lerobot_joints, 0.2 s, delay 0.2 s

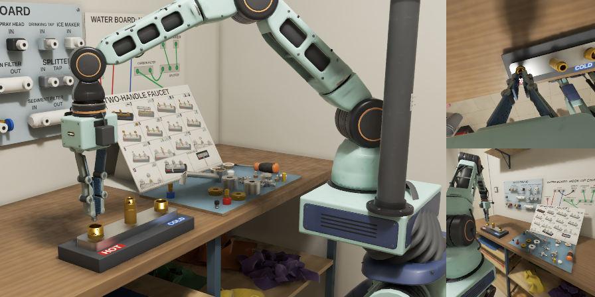R joints -42 40 10 76 -7 64 52, 418 438 114, -1 0 -100, 1 -100 0, 11. Torso joints 271. Base. Camera -403 1182 467, 55 -81 -21, -82 -57 1
{"j1.pos": -42.4, "j2.pos": 40.4, "j3.pos": 9.6, "j4.pos": 76.5, "j5.pos": -6.7, "j6.pos": 63.9, "j7.pos": 52.2, "grip.pos": 8, "t1.pos": 271.2, "forward.pos": 0.0, "left.pos": 0.0, "turn_left.pos": 0.0}

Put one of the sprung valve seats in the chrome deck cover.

{"j1.pos": -42.6, "j2.pos": 40.4, "j3.pos": 9.6, "j4.pos": 77.2, "j5.pos": -6.7, "j6.pos": 63.3, "j7.pos": 52.4, "grip.pos": 0, "t1.pos": 271.2, "forward.pos": -0.1, "left.pos": -0.2, "turn_left.pos": 0.0}
